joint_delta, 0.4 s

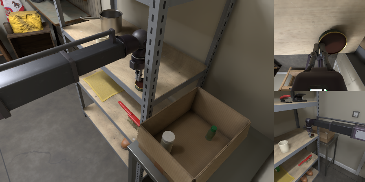R joints -46 180 167 0 -90 1, 620 598 175, 0 0 -100, 71 -70 0, 2. Torso joints 671. Camera 658 -51 711, -5 72 -69, 99 10 4

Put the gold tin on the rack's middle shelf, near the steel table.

R500500500500500500511
